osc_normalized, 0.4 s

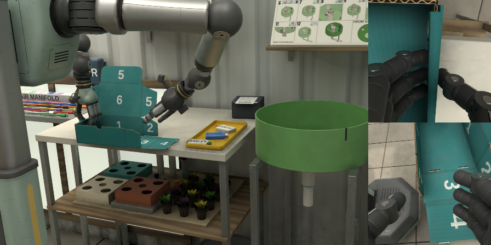R 403 -202 938, -1 79 -61, 100 1 -1, 56, tips 0 -38 145, 23 35 147, 0 36 147, -23 36 147. L 443 117 876, 0 1 -100, 0 100 1, 5, tips 0 14 144, 23 -9 146, 0 -8 146, -23 -7 146. Base. Camera -975 -1035 1371, 85 44 -28, 44 -89 -6

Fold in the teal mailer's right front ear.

[-0.007, 0.018, -0.128, -0.012, -0.002, 0.000, 0.12, 0.000, 0.000, 0.000, 0.000, 0.000, 0.000, 0.000, 0.000, 0.000, 0.000, 0.000, 0.000, -0.002, -0.001, 0.003, 0.000, 0.001, -0.036, 1.00, 0.000, 0.000, 0.000, 0.000, 0.000, 0.000, 0.000, 0.000, 0.000, 0.000, 0.000, 0.000, 0.000, 0.000, 0.000]
